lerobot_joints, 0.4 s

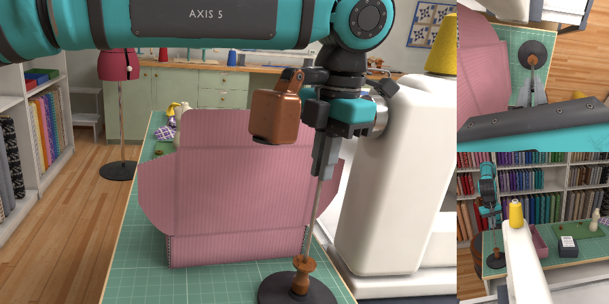R joints 0 4 83 0 93 160, 697 0 278, 1 -1 -100, 35 -94 1, 7. Camera 472 -449 487, 15 92 -37, 99 -13 8
{"j1.pos": -0.1, "j2.pos": 4.0, "j3.pos": 82.9, "j4.pos": -0.3, "j5.pos": 92.6, "j6.pos": 159.8, "grip.pos": 7}

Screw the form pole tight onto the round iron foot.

{"j1.pos": -0.1, "j2.pos": 4.0, "j3.pos": 82.8, "j4.pos": -0.3, "j5.pos": 92.8, "j6.pos": 162.1, "grip.pos": 0}
